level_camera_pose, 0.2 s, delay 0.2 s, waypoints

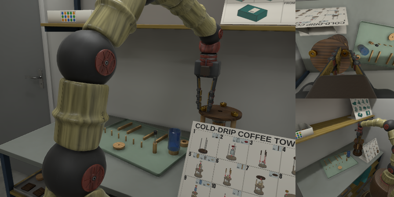R 234 285 895, 1 100 1, -90 0 44, 26. Base. Camera 1397, 1 28 96, 100 -2 0
R559571474501600501410500544026 B500500500

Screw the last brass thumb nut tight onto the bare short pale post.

R558571474501600502400501498037
